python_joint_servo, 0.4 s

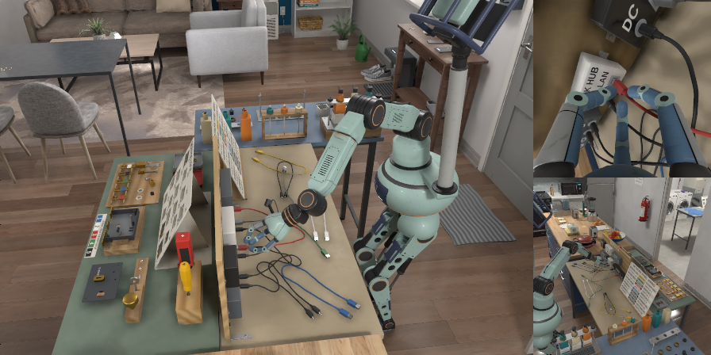R joints -40 52 76 91 -35 115, 652 383 946, 79 -3 -61, -61 5 -79, 19, tips 0 -18 147, 15 9 147, -15 9 147. Torso joints 293. Base. Camera 707 1479 1965, -8 -82 -57, -99 11 -2
arm.servo_j([-0.690, 0.914, 1.323, 1.586, -0.606, 2.010])
arm.gripper.move(0.019)
arm.move_thumb(0.000, -0.018, 0.147)
arm.move_index(0.015, 0.009, 0.147)
arm.move_middle(-0.015, 0.009, 0.147)
torso.move(0.293)
base.move(0.000, 0.000, 0.000)

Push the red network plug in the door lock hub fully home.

arm.servo_j([-0.693, 0.912, 1.328, 1.588, -0.609, 2.011])
arm.move_thumb(0.000, -0.017, 0.147)
arm.move_index(0.014, 0.009, 0.147)
arm.move_middle(-0.015, 0.008, 0.146)
